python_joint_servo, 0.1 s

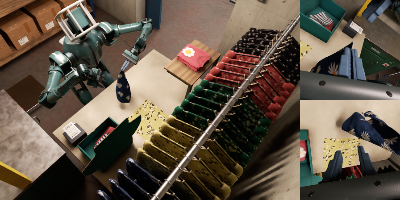R joints 99 49 -59 109 113 -97 -133, 399 -140 352, 10 42 -90, -39 85 35, 30. L joints 102 53 -81 113 134 -48 -14, 410 34 355, 5 -88 -46, -94 -20 29, 2. Torso joints 355. Base. Camera 1166 -603 1501, -34 42 -84, 75 66 3
right.servo_j([1.720, 0.849, -1.038, 1.896, 1.981, -1.697, -2.327])
right.gripper.move(0.030)
left.servo_j([1.774, 0.927, -1.415, 1.970, 2.339, -0.839, -0.253])
left.gripper.move(0.002)
torso.move(0.355)
base.move(0.000, 0.000, 0.000)

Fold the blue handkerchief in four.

right.servo_j([1.718, 0.888, -1.064, 1.910, 2.000, -1.656, -2.246])
left.servo_j([1.861, 0.906, -1.461, 1.957, 2.306, -0.874, -0.076])
left.gripper.move(0.000)
